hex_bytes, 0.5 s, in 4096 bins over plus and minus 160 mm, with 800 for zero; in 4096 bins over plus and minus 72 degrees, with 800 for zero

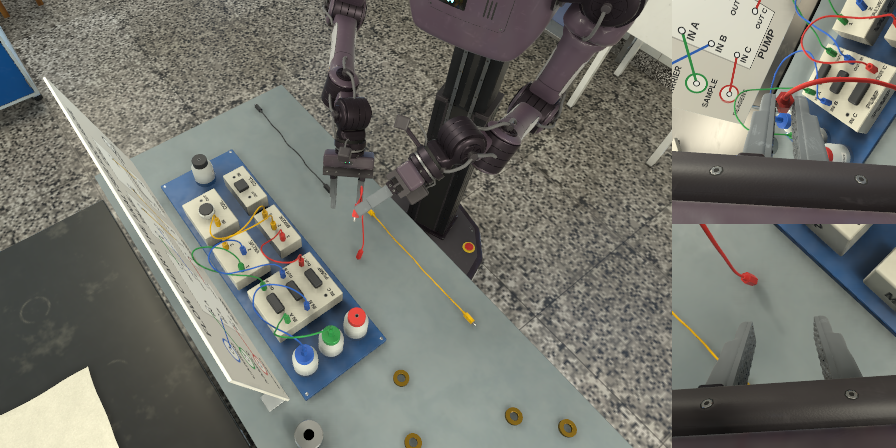R 32 930 629, -5 84 -54, -100 0 9, 46. L 57 739 490, -79 51 -33, 23 75 62, 12. Base. Camera 1046, 1 85 52, 100 -1 0

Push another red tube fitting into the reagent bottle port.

9886B59C28078077F393C90367B6F680C810801FFF800800800
